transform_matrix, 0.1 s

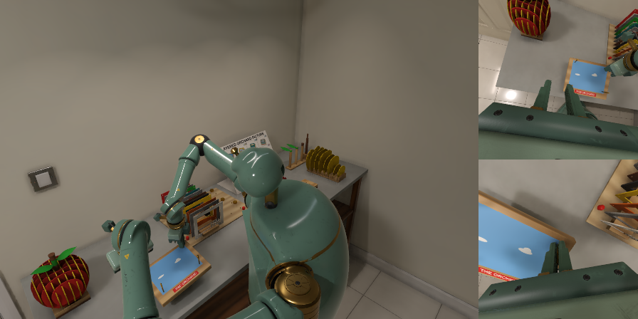R 396 -257 127, -4 -16 -99, -22 -96 17, 4. L 513 18 316, 27 -46 -84, -81 -59 6, 28. Base. Camera 258 685 952, -10 -89 -44, -99 13 -2
right matrix: 0.974 -0.223 -0.042 0.396 -0.227 -0.961 -0.161 -0.257 -0.005 0.166 -0.986 0.127; gripper: 0.004
left matrix: 0.523 -0.808 0.272 0.513 -0.666 -0.586 -0.462 0.018 0.533 0.060 -0.844 0.316; gripper: 0.028
base: 0.000 0.000 0.000

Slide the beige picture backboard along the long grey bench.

right matrix: 0.974 -0.226 -0.021 0.394 -0.227 -0.968 -0.107 -0.258 0.004 0.109 -0.994 0.119; gripper: 0.000
left matrix: 0.522 -0.808 0.273 0.512 -0.666 -0.586 -0.462 0.018 0.533 0.060 -0.844 0.316
